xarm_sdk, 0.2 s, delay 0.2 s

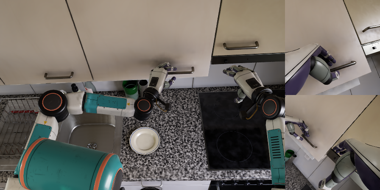R 441 -498 614, 54 19 -82, 77 28 57, 93, tips 15 -10 122, 21 103 119, 4 105 123, -13 105 119, -28 102 98. L 557 -291 563, 64 -57 -50, -61 1 -79, 24, tips 15 -28 122, 21 -68 123, 4 -67 123, -12 -67 120, -28 -69 108. Camera -185 -243 1362, 62 8 -78, 2 -100 -8
right.set_servo_cartesian([440.7, -497.9, 614.1, 145.3, 0.1, 110.0])
right.set_gripper_position(850)
right.move_thumb(14.9, -9.8, 122.0)
right.move_index(21.2, 103.4, 119.0)
right.move_middle(4.0, 105.1, 122.9)
right.move_ring(-12.5, 105.5, 119.4)
right.move_little(-28.4, 101.6, 98.4)
left.set_servo_cartesian([557.5, -291.0, 563.2, -122.6, -20.4, -119.1])
left.set_gripper_position(221)
left.move_thumb(15.3, -28.2, 122.2)
left.move_index(21.1, -67.6, 123.1)
left.move_middle(4.1, -67.3, 123.1)
left.move_ring(-12.4, -67.1, 119.7)
left.move_little(-27.8, -68.7, 107.5)

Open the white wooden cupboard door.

right.set_servo_cartesian([440.2, -497.8, 614.4, 145.2, 0.1, 110.1])
right.move_thumb(14.8, -9.7, 122.0)
right.move_index(21.3, 103.4, 119.1)
right.move_middle(3.9, 105.1, 122.9)
right.move_ring(-12.6, 105.3, 119.5)
right.move_little(-28.4, 101.5, 98.4)
left.set_servo_cartesian([570.1, -301.7, 554.6, -122.5, -20.8, -119.2])
left.set_gripper_position(83)
left.move_thumb(15.4, -36.8, 122.2)
left.move_index(21.1, -60.4, 122.3)
left.move_middle(4.1, -59.1, 123.0)
left.move_ring(-12.4, -56.7, 119.7)
left.move_little(-27.7, -66.8, 107.6)
